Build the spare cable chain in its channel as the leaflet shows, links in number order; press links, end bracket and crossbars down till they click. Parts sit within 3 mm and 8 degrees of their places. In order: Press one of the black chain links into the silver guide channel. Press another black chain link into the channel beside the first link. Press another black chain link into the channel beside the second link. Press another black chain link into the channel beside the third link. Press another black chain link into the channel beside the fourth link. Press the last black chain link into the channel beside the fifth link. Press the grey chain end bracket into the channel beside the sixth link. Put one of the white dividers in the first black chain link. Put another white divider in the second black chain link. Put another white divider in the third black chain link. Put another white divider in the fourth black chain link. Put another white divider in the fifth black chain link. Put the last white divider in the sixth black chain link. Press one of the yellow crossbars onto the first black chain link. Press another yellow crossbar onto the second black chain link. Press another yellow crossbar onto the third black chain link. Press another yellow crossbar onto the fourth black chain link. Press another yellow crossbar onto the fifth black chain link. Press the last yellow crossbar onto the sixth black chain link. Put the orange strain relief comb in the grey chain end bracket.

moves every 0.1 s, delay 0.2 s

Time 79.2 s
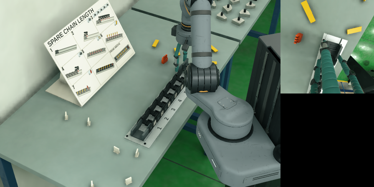C542 R552804640501600499586500551078e554690597

R500509500
R500509500
R500510500
R500510500
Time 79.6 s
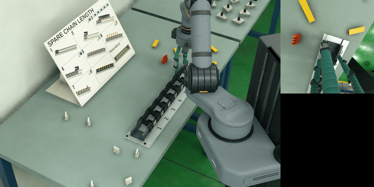C542 R552807640500600500586500551078e554692599

R500508500
R500504500e503499502
R500502500500500500512
R500501500
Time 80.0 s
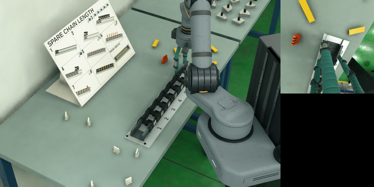C542 R553807640500600500586500551078e554692599

hold
hold
hold
R500500500
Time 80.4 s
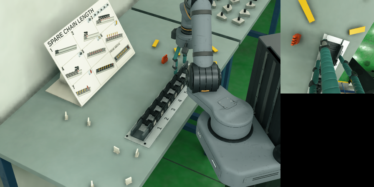C542 R552807640500600500586500551090e555692599

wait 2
R500487500
R498473497500500500460
R490468483500499500460
R480471466500499500460
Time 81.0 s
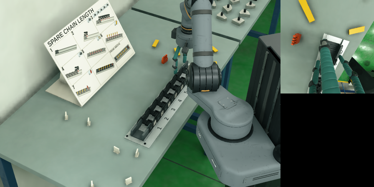C542 R552805640500600500586500551090e555690598

R472480454500499500460
R469489449499500500460
R469495447499500500460
R469498447499499500460
